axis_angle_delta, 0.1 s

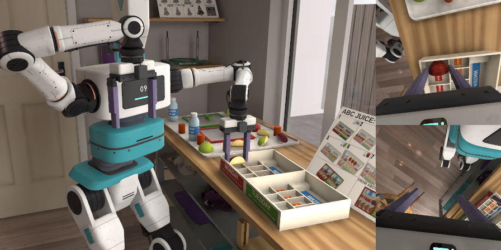R 316 -197 1098, 0 0 -100, 0 100 0, 128. L 387 241 856, 0 0 -100, 48 88 0, 67. Base. Camera 1111 -876 1394, -63 72 -29, 75 66 0

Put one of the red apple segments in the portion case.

right position: 0.0 0.0 0.0
left position: -0.1 -0.1 -1.7; rotation: -0.39 -0.92 -0.02 0.1; gripper: 6.4
base: 0.0 0.0 0.0
